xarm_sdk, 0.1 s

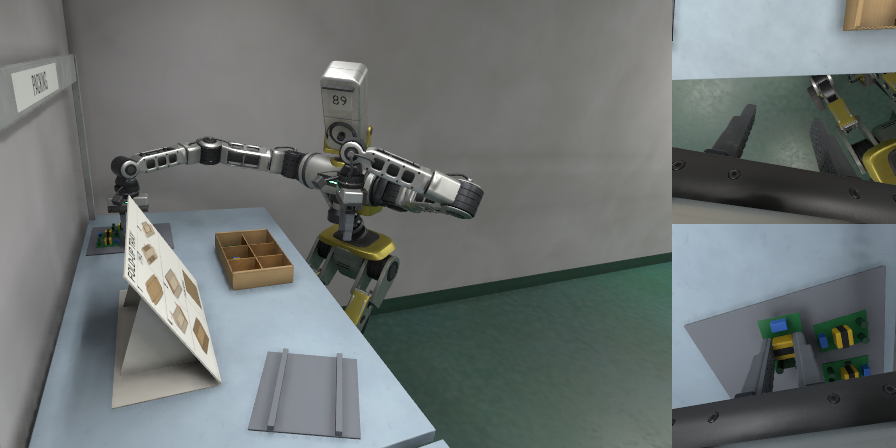R 554 -446 54, 0 0 -100, 84 -55 0, 21. L 340 220 211, 0 0 -100, -71 -71 0, 60. Base. Camera 1182 757 615, -77 -52 -36, -59 80 9
right.set_servo_cartesian([553.7, -445.9, 54.3, 180.0, -0.1, 56.7])
right.set_gripper_position(162)
left.set_servo_cartesian([340.4, 219.8, 211.1, -179.8, 0.1, -45.1])
left.set_gripper_position(463)
base.move(0.0, 0.0, 0.0)

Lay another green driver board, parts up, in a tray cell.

right.set_servo_cartesian([544.8, -411.8, 84.3, 180.0, -0.1, 56.8])
right.set_gripper_position(0)
left.set_servo_cartesian([340.3, 220.0, 211.2, -179.8, 0.0, -45.2])
